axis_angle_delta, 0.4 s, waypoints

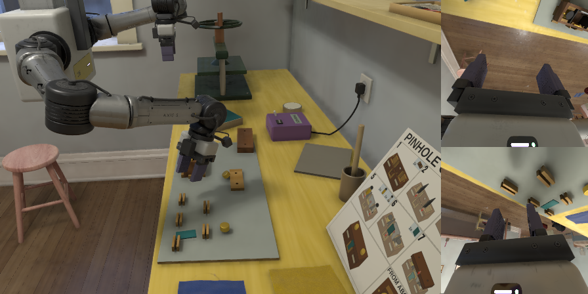R 459 -462 105, -34 -16 -93, 70 -70 -14, 43. L 395 -10 322, 0 0 -100, 0 -100 0, 94. Base. Camera 507 -1302 607, 4 89 -46, 100 -6 -3

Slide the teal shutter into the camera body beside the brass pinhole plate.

right position: -0.3 -9.0 -0.1; rotation: -0.35 0.35 -0.87 28.7
left position: 0.0 0.0 0.0
base: 0.0 0.0 0.0
